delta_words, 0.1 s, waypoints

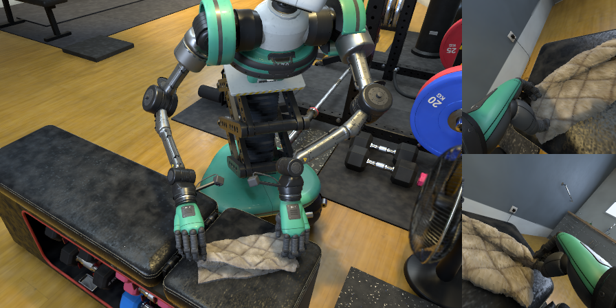R -72 758 578, 15 87 -47, 17 -49 -86, 0, tips 14 39 125, 22 52 126, 3 50 126, -12 47 122, -27 49 109. L 149 779 633, -9 99 6, -19 -8 98, 51, tips 15 -14 124, 20 -80 126, 4 -79 125, -13 -81 121, -28 -83 109. Camera 1268, 1 59 80, 100 -1 0

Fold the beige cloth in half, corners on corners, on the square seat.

R left 1 up 40 away 29 tipaway 7 tipleft 1t507544473i496472485m503487492l500500500 L right 2 up 35 near 2 tipaway 0 open 1t500500500i500499499m500500500r500501500l500501500
